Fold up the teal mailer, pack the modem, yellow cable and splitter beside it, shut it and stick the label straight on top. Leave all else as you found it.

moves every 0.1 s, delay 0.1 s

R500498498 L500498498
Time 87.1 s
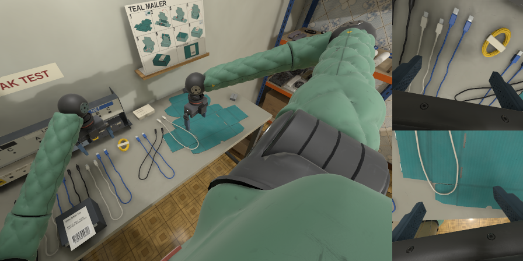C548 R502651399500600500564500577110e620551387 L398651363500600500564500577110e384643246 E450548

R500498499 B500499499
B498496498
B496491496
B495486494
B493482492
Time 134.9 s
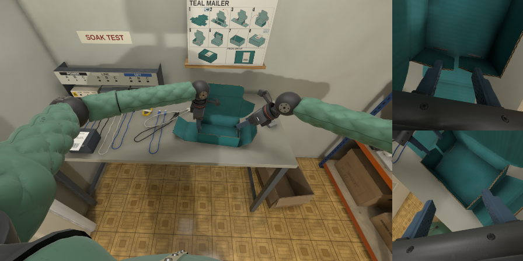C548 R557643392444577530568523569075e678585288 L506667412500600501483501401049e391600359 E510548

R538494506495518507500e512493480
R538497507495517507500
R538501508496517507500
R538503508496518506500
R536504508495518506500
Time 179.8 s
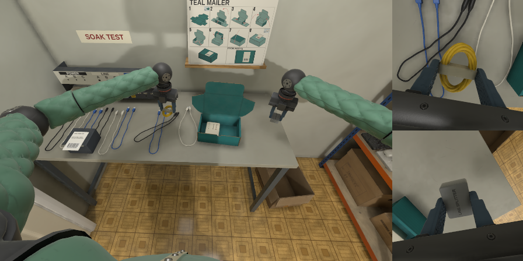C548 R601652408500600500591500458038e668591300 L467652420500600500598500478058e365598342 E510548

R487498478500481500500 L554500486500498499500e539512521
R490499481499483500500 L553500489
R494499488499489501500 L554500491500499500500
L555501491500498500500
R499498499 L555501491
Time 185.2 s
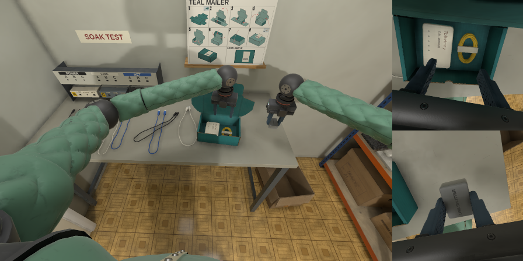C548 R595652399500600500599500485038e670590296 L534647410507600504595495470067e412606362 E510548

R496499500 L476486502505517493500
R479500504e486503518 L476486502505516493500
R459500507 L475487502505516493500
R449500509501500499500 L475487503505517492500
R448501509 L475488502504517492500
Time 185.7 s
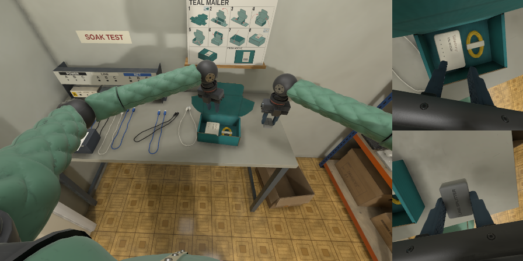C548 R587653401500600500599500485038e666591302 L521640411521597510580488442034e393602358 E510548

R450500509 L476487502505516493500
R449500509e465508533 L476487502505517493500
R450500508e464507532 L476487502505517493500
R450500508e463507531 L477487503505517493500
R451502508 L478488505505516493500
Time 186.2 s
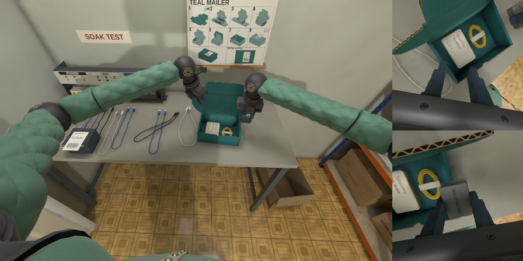C548 R560654405500600501599500485038e651596316 L509634413537592509556485418034e377600349 E510548

R451501509 L477489509505517493500
R452501508 L479492512505517493500
R456501508 L483494515505516493500
R460500507e463504522 L486498519505516493500
R465500506e467502519 L491501522505517493500
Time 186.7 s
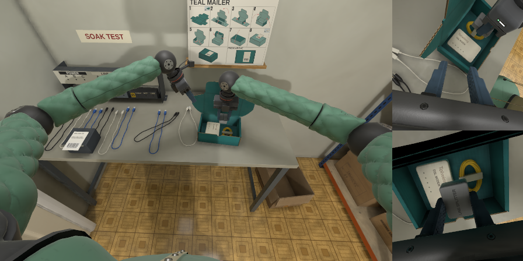C548 R534655410501600500599500485038e632599329 L498630418551586503526488404034e368599343 E510548

R480499503 L496504522505517493500
L500505522505517493500
R501498498 L502505520506516493500
R501498498 L503505517505515494500
L502503510503510496500
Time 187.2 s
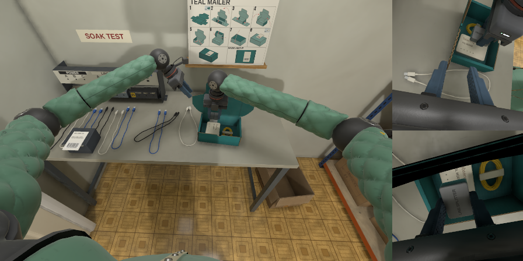C548 R525655412500600501599500485038e625599333 L495632430562578493494496400034e372602344 E510548

hold
L500498499501500500500
hold
hold
hold
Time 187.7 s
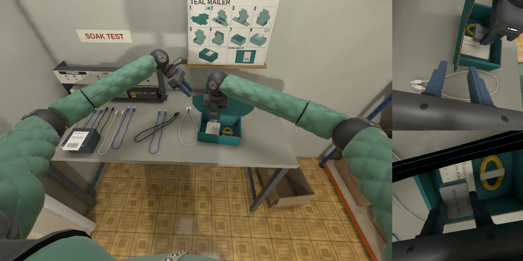C548 R524655412500600501599500485038e625599333 L495633433564576490485500401034e375604345 E510548

R502499499 L502499499
R503499499 L503499498
L503498498
hold
hold
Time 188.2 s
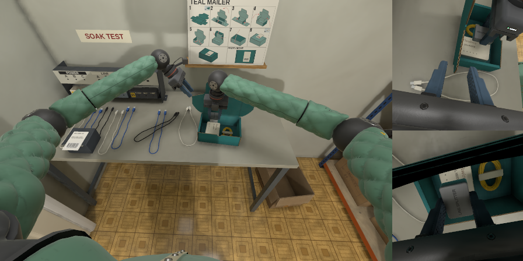C548 R525655412500600501599500485038e625599333 L496633433564576490485500401034e375604345 E510548

hold
R500513498
R500528498
R501533498
R501529500
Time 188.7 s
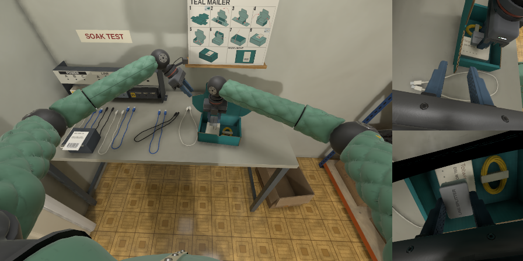C548 R525664411500600500599500485038e624602332 L496633433564576490485500401034e375604346 E510548

R501525499e490510500
R501520498
R501510499500500500500
R501504499500500500510
R500499499
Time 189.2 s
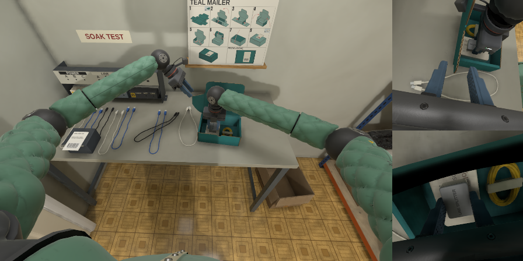C548 R525675412500600500599500485038e622607331 L496633433564576490485500401034e375604345 E510548

R501498498
R500497499
hold
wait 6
R500498498
hold
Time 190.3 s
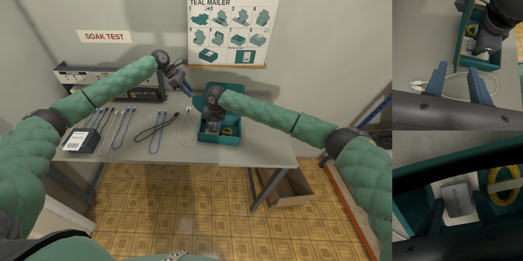C548 R525675412500600500599500485048e622607331 L496633433564576490485500401034e375604346 E510548

hold
hold
R501486499
R501474499
R501469499
R501471498
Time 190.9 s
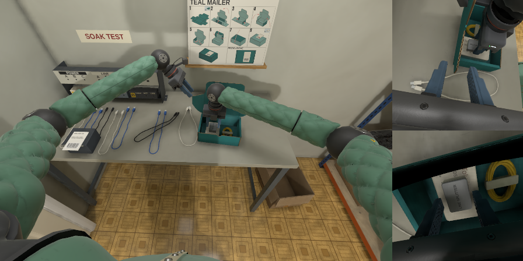C548 R525669411500600501599500485048e623606331 L496634433564576490485499401034e375604345 E510548

R503471498
R505473498e501488505
R509475497
R513476496500498501500
R517479496502493502500
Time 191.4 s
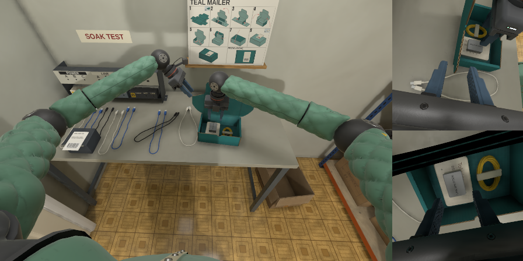C548 R527655411500600501599500485048e627599332 L496633433564576490485500401034e375604345 E510548

R519480496505488504500
R520482495506485505500
R521484494506484505486
R522485494507484505500
R522486494507484505500
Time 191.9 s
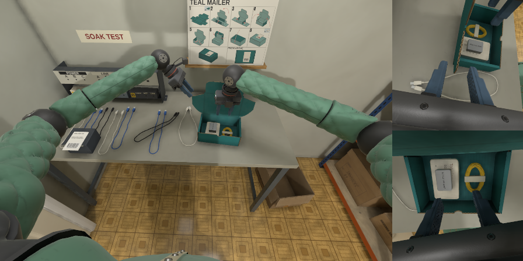C548 R536645409492599508599507507048e640595326 L496633433564577490485500401034e375604346 E510548

R522486495507483505500e524495482
R523487495507483506500e524495481
R523487494506484506500
R524487494507484505500
R523486494507483505500
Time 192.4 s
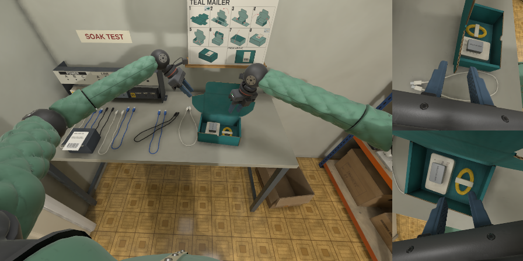C548 R548639407479596516591514538034e655592314 L495633433564576490485500401034e375604346 E510548

R523488494507483505500
R523488495506483506500
R524488496507483506500
R524488499507484505500
R525489502507483505500
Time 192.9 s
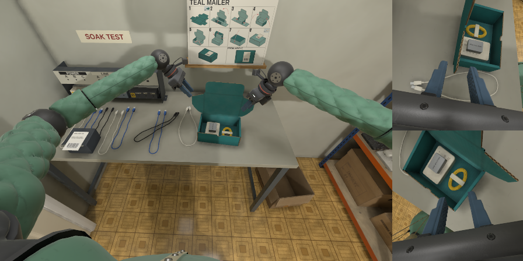C548 R560633405464591519573515567034e666591302 L495633434564577490485500401034e375604346 E510548

R524492506507483506500
R521496510507484506500
R519499515507483505500
R515501518507483505500e491507509
R511504520507483505500e487508514
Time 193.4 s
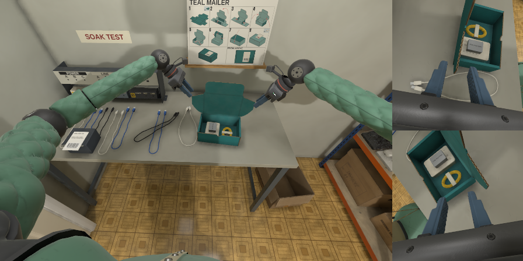C548 R572630410449584516547512587034e670592295 L495633434564577490485500401034e374604346 E510548

R508505521507484505500
R505506519507483505500
R504506516507484505500
R502502510505491503500
hold
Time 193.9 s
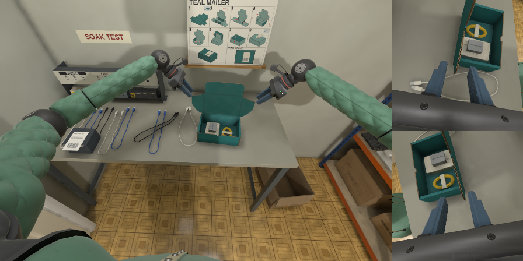C548 R577633421437577508517503598034e665597300 L495634433564577490485499401034e374604346 E510548

hold
hold
hold
hold
hold
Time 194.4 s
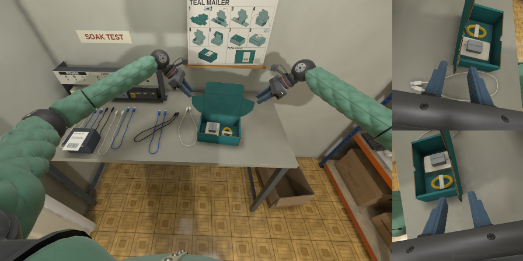C548 R577633422436576508515502599034e664597301 L495633433564577490485500401034e374604346 E510548

R499499500
R499499499
hold
hold
hold
R490510500 L509510497
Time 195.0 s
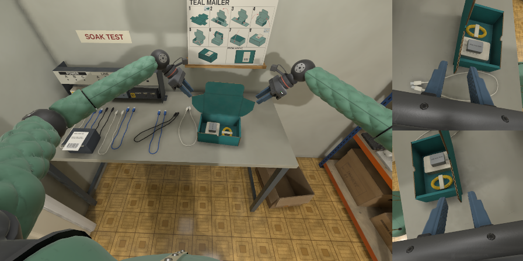C548 R576634422436576508515502599034e664598301 L495633433564577490485500401034e374604346 E510548

R481522502 L519522496499500500500e520511507
R476528502 L523529495e523513508
R478525503500500500466 L522525496500499500466
R486515501 L514516496
R494505499 L505504498500500500500
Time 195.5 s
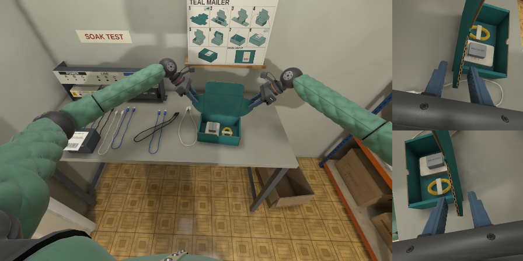C548 R568644423436576508515502599034e659603304 L504644432564576489485498401034e380608347 E510548

R498499498 L501498498
R499499498501501500500 L501498498500499500500
R499499497501507500500 L501499497500492500500
R498499496500514500500e504500495 L501499496500485500500
R497499495500518500500 L501499494500482500500
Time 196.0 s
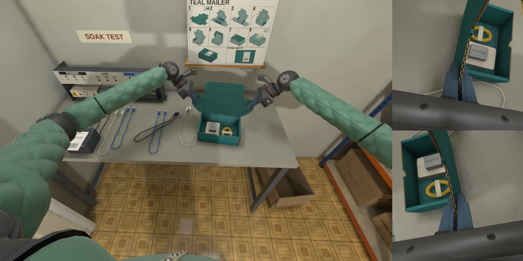C548 R566646423437577511519501598002e659604303 L505646432564577492490498401002e380609346 E510548

R497499495500518500500 L501499494500482500500
R497499495500518500500 L501499494500482500500
R497499496500519500500 L502499495500482500500
R497499496500518500500 L502499495500482500500
R496499496500518500500 L502499494500482500500
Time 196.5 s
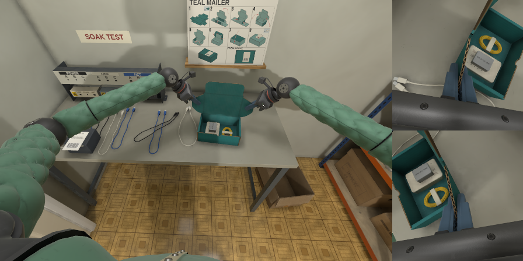C548 R565646421444577532550501586002e665603296 L505646430563577514523499403002e373610341 E510548

R496499496500518499500 L502499494500482500500
R496499496500518499500e497503502 L503499495500482501500
R496500496500518500500e496504503 L503499496500482501500
R496499496500518500500 L503499495500482501500e509507502
R495499497499517499500 L503500495499482500500e510508502
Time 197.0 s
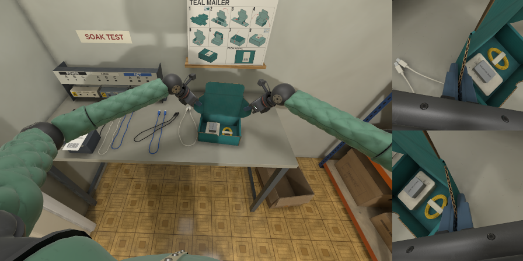C548 R564646419458577549576500564002e667604294 L506646428554577535554500416002e371613339 E510548

R495499498499517500500 L503500496499482500500
R495500497500517500500 L504499496500483501500
R496500497500518500500 L504499496500482500500
R495499498500518500500 L504499496500482500500
R495499499500518500500 L504499497500483500500
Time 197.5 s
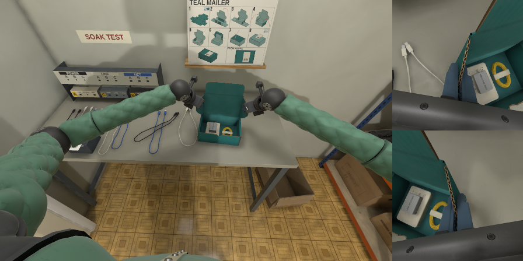C548 R562646418477577560593500536002e663609294 L508646426539577551579500439002e376618338 E510548

R495499498500518500500 L504499497500483500500
R495499499500517500500 L504499497500482500500
R495499499500517500500 L505499497500483500500
R495499499500518500500 L505499497500483500500
R495499499500517500500e479511515 L505499498500482500500
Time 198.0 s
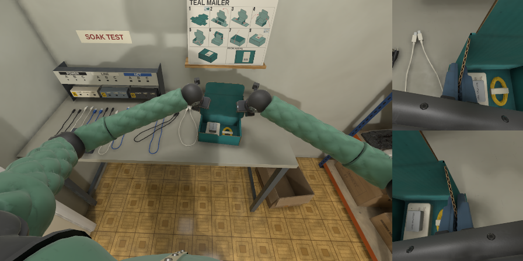C548 R560646418498577564600500503002e655617299 L510646425520577561595500469002e386626340 E510548

R495500499502515500500e481509513 L504499497501484499500e524509505
R496502495508510499500e490512501 L502501494508490498500e510509497
R497504490515503498500e500514488 L499503489514497497500e495512488
R497505486518500497500 L498505485518500497500e489514483
R497506486518500497500 L498506486518500497500
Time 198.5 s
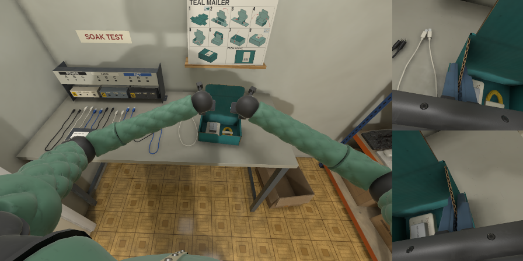C548 R558647416514569571598501480002e649623299 L511647422507569572600499491002e391631338 E510548

R498507488518500497500 L499507488518500497500
R498507489519500497500 L499508489519500497500
R498508490518500497500 L499509490519500497500
R498508490518500497500e497516483 L498509490518500497500e495514482
R498509491518500497500e496515485 L499510491518500497500e497513483
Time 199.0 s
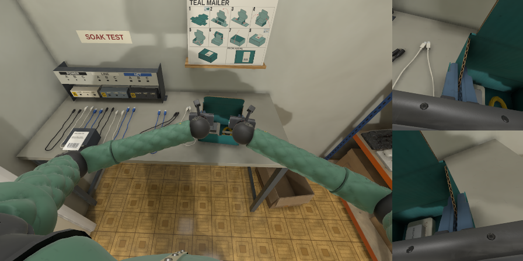C548 R557651410517540590598503481002e651633288 L510650417509540591600498491002e386640328 E510548

R498508493517500496500e494515487 L499509492517501497500
R498505495511500498500 L499506494511500498500
R499501497504500499500 L500502496504500499500
hold
L501500499
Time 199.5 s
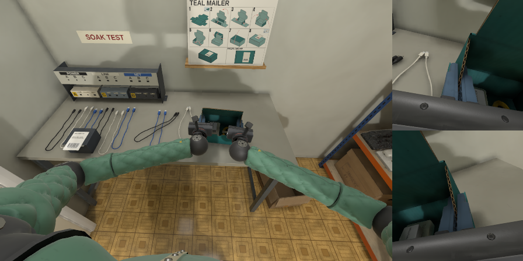C548 R557655407518517597598504481002e650638282 L510654414510517598599496490002e384645321 E510548

L500500499500501500522
L500499498
L500499496
L499498491
L498496484
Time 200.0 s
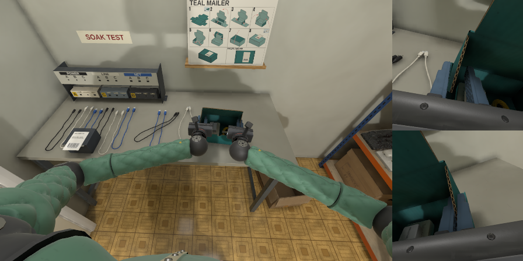C548 R557655407517518597598504482002e650638282 L510655413511517598599497489024e384645320 E510548

L496493469e494503492
L492489458499499500520e489502489
L483483467492500501500e483492495
L476477483485501503500e478480505
L476469493481501503500e481473514
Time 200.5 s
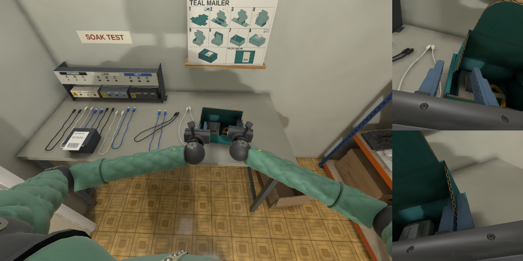C548 R557655408517518597598504482002e650638282 L505649398511526596599497489044e378644316 E510548

L482466495480500503500e490474520
L489461496480500504500e499475526
L498461496481501504500e509479529
L506460497480501503500e520482533
L513463497480501503500e530486535
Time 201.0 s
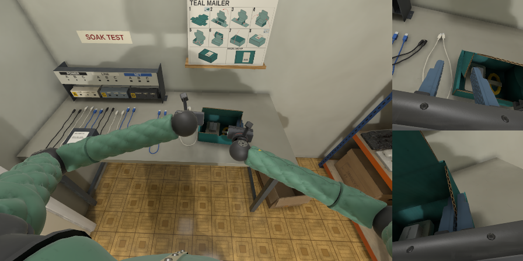C548 R557655408517518597598504482002e650638282 L499631396510558581599499489044e373631326 E510548

L522467498480501503500e542490538
L529473499480501504500e550492538
L534482500481501504500e554495533
L538489500480501503500e552487533
L537499500480501503500e541477532
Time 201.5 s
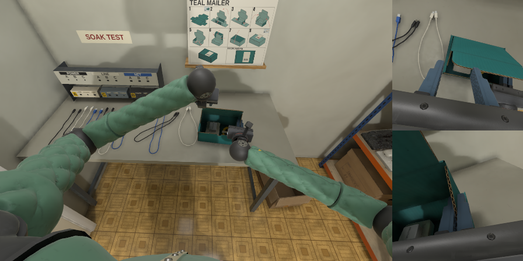C548 R557655407517518597598504482002e650638281 L512617396507584554599500487044e394625345 E510548

L534505500480501503500e531471530
L527512498481501503500e523470525
L520515497482501503500e516472520
L510514497488500502500e506481512
L502512496497500500500e497490504
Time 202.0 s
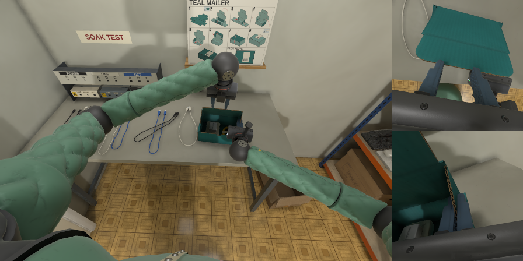C548 R557655407517518597598503482002e650638281 L527623396503598522599501485044e409611359 E510548

L498511493507500498500e486490501
L497510490515500497500e481488500
L497513490518500497500e482494497
L497515491518500497500
R499498500 L498516492518500497500
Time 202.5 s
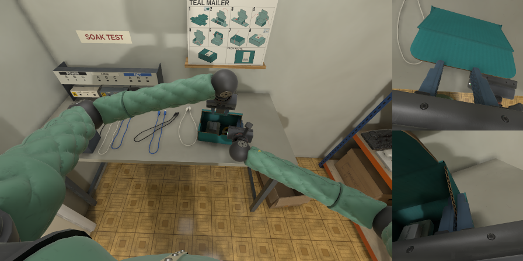C548 R557655407518517597598503481002e650638281 L527629392506591541599500486044e403605360 E510548

R499498500500500500522 L498514494516500498500
R499498498 L499509497510500499500
R498497496
R498497491
R497496484
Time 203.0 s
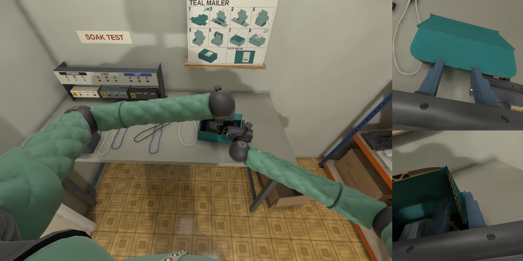C548 R556655406518517597598503481024e650639281 L527634390508582557599500486044e399609357 E510548

R494494469e505502490
R494491458499499500500e510499485
R511491468494496498500e524484484
R531492486488493496500e538465487
R542492500485491495500e543453491 L499500500500500500500
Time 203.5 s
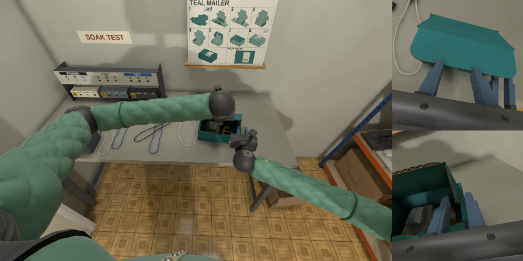C548 R559651392515523596599500485024e656637274 L527634390508582557599500486044e399609357 E510548

R541493507484490495500e538451495
R537493514484490495500e531453500
R533493522485491495476e523456508
R526494530485491495500
R519496536484490495500
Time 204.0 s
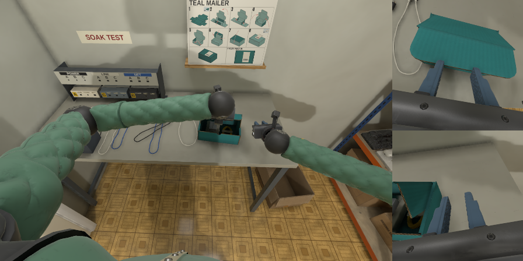C548 R579649400502548588599489504024e675612272 L527634390508582557599500486044e398609357 E510548

R507499538484490495500
R499500540485491495500e488475545
R488503538485491495500
R483504537484491495500
R476506533484490495500
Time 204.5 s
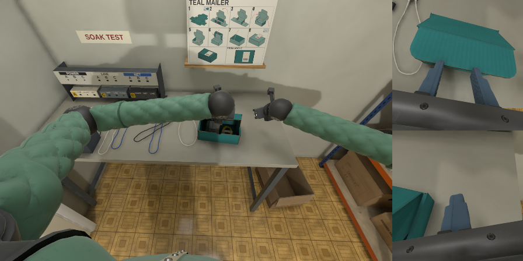C548 R580650421493571570595484526000e672596290 L527634390508582557599500486044e398609357 E510548

R472507530484490495500
R468509526484491494500
R465511522485491494500
R464513517485491495500e456496545
R462515514485490495500e452497544
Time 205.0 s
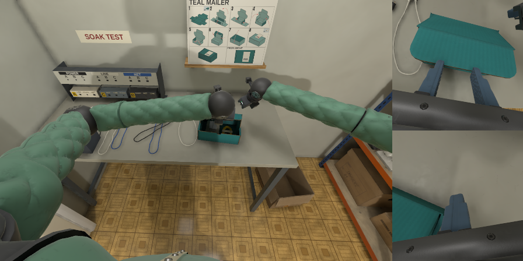C548 R564656435491589545587485547000e655591314 L527634390508582557599500486044e398609357 E510548

R463515509485490495500e451500540
R463519504485491495500e449505536 L499499499
R465520500485491495500e449507532
R469522496485491494500e450508528
R476521493485491494500e453509523
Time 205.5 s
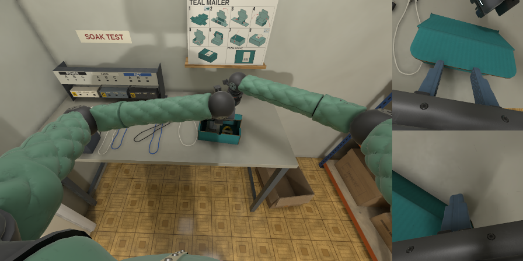C548 R545667438495598517576493565000e632590333 L527634389508582557599500486045e399609356 E510548

R481518491486491495500e457509519
R489511493491495497500e471506511
R496503496497498499500e484504506
hold
hold
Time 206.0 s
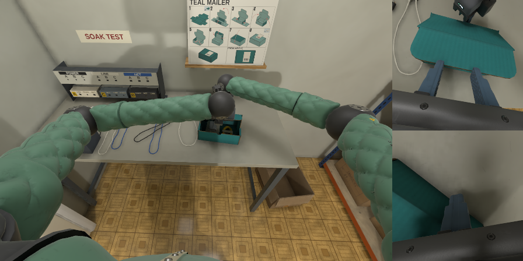C548 R538674435500600500568500573000e618592339 L527634389509582557599500486045e399609356 E510548

hold
hold
hold
R501499499
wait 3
R500500495
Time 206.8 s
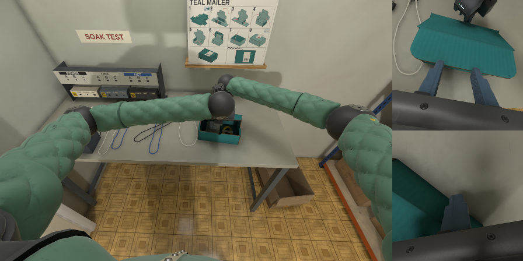C548 R538674436500600500568500573000e618592339 L527634389508582557599500486044e399609356 E510548

R500501492 L501501499
R500502494 L501509501504500500500
R500502498 L501519502508500499500
R500503499 L500525501508500499500
R500504498 L500527501507500499500e497511493
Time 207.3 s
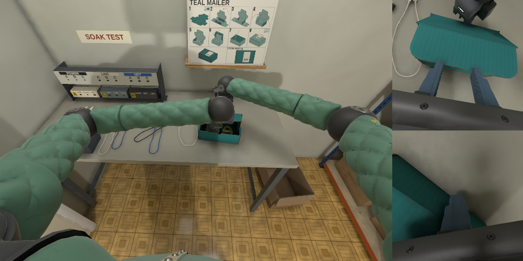C548 R538675434500600500569500573000e619593339 L527638390509579561599500486044e398611355 E510548

R500505498 L501527503505500500500
R500505498 L501525505504500500500
R500505499 L502520509501500500500
R501504499 L502516511499500500500
R501503500504500499500 L502514513498500500500
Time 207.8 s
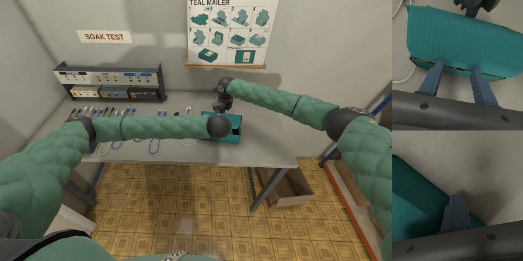C548 R538676434500600499568501573000e618594339 L527651392510574567599500485044e397616351 E510548

R501502501508500499500 L502512512498500501500
R501501502511500498500 L502510509498500501500e505500502
R502501504514500497500 L502509505498500500500e504500502
R502501505516500497500 L500508500
R502500505517500497500e506500497 L499508495
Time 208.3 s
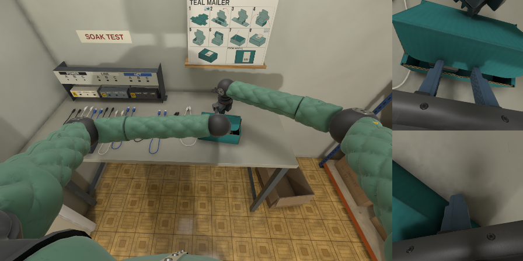C548 R539676436502599512569490572000e621593338 L528658397510577564599500485044e397617351 E510548

R501500503511500498500e501500499 L500505495
R501500501
hold
hold
hold
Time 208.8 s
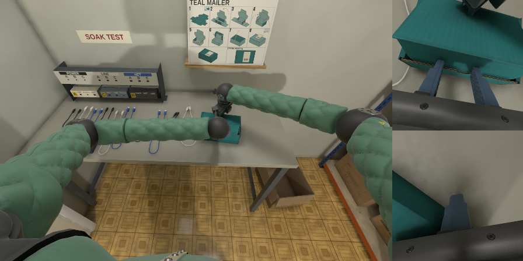C548 R539676438504597526569479570000e624593337 L528661395510577563599500485044e397619350 E510548

R501502500504500499500 L499485489
R501499501505500499500 L495474479501500501500
R501480499 L488479482501501503500
R500458495500501500500 L481489491501502506500e487489501
R499447488496503501500 L476495496502505510500e486484503
